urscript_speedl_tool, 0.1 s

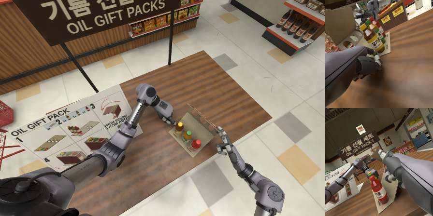R 210 601 115, -95 24 22, 13 -34 93, 0, tips 57 103 74, 31 146 93, 5 41 64, -20 141 102, -27 36 54. L 24 717 302, 14 98 -12, -88 18 44, 0, tips 33 -78 94, 27 -112 121, 5 -40 64, -11 -37 59, -27 -36 55. Base. Head 30 62. Camera 713, 0 88 47, 100 0 0

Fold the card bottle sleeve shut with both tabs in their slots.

speedl(in_tool([-0.030, -0.036, 0.028, 0.02, -0.41, -0.54]), a=5) # right
rq_move(255) # right
set_thumb([0.000, 0.000, 0.000]) # right
set_index([0.009, -0.004, 0.003]) # right
set_middle([0.000, 0.000, 0.000]) # right
set_ring([0.000, 0.000, 0.000]) # right
set_little([0.000, 0.000, 0.000]) # right
speedl(in_tool([0.000, 0.000, 0.000, 0.00, 0.00, 0.00]), a=5) # left
rq_move(255) # left
set_thumb([0.000, 0.000, 0.000]) # left
set_index([0.000, 0.000, 0.000]) # left
set_middle([0.000, 0.000, 0.000]) # left
set_ring([0.000, 0.000, 0.000]) # left
set_little([0.000, 0.000, 0.000]) # left
set_base([0.000, 0.000, 0.00])
set_head([0.00, 0.00])
